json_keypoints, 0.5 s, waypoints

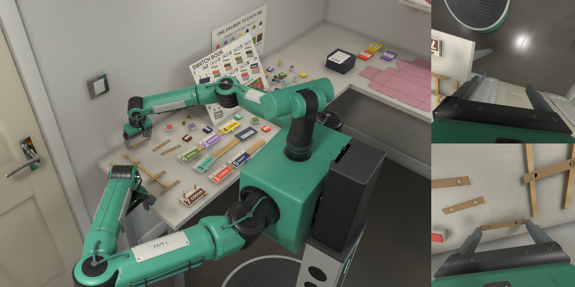R 797 -17 836, 17 -4 -98, 21 98 0, 99. L 463 321 912, -1 -1 -100, 0 100 -1, 106. Base. Camera -286 839 2055, 45 -58 -68, -79 -61 0
{"right": {"points": [776.4, -12.6, 954.3, 783.9, -75.6, 836.3, 809.5, 41.0, 836.0]}, "left": {"points": [463.9, 322.6, 1031.6, 462.5, 384.3, 910.9, 463.0, 257.9, 912.4]}, "base": [0.0, 0.0, 0.000]}

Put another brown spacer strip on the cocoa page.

{"right": {"points": [693.4, 4.1, 1008.0, 703.4, -57.4, 890.1, 724.5, 57.0, 889.6]}, "left": {"points": [463.0, 322.4, 1032.2, 461.7, 384.2, 911.4, 462.3, 257.7, 912.9]}}
